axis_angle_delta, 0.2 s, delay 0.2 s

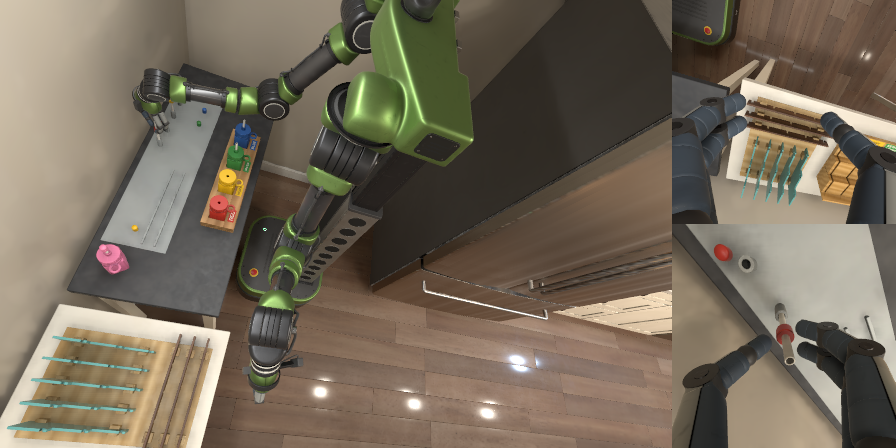R 643 -105 959, -7 3 -100, -90 44 8, 22, tips 0 -20 145, 12 19 147, -12 19 146. L 117 631 1151, 0 0 -100, -22 97 0, 70, tips 0 44 146, 12 -43 147, -12 -43 147. Base. Camera 213 655 2012, -24 -46 -85, -94 -13 33

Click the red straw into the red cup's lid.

right position: 0.0 0.0 -0.7; rotation: -0.25 -0.95 0.16 0.1; gripper: 2.1; thumb: 0.0 0.1 0.0; index: 0.0 -0.2 0.0; middle: 0.0 -0.2 0.0
left position: 0.0 0.0 0.0; gripper: 7.0; thumb: 0.0 0.0 0.0; index: 0.0 0.0 0.0; middle: 0.0 0.0 0.0
base: 0.0 0.0 0.0
